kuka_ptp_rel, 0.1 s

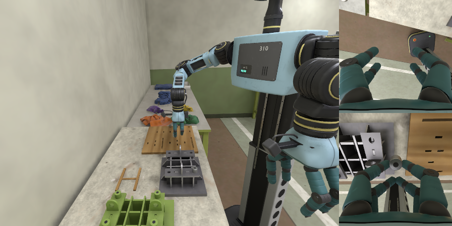R joints 51 61 -82 117 -119 76 -5, 368 -227 154, -1 0 -100, -44 -90 1, 18, tips 18 -16 131, 19 18 131, -19 7 127, -19 -6 127. L joints 82 81 -87 110 -93 86 -74, 423 378 311, 0 1 -100, -24 -97 0, 63, tips 19 39 131, 19 -40 131, -19 -40 131, -19 40 131. Torso joints 937. Base. Camera 757 512 583, -39 -85 -35, -90 43 -3

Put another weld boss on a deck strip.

R: PTP_REL {A1 1.24, A2 -4.73, A3 0.35, A4 -3.54, A5 0.37, A6 1.66, A7 0.54}
R: GRIP(3.0)
R: SET_index({index_x 0.0, index_y 0.9, index_z 1.0})
L: GRIP(62.7)
